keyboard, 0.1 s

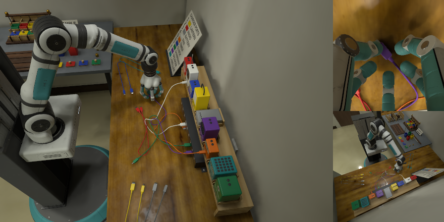R -70 878 816, 2 100 -3, 68 -4 -73, 36, tips 0 -26 146, 26 -8 146, 15 21 147, -15 21 147, -25 -8 147. Base. Camera 906, 1 78 63, 100 -1 0

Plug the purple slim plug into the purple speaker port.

> f2 x8 thumb 0 -5 3 index 8 -3 4 middle 5 7 4 ring -6 7 5 little -10 -3 5
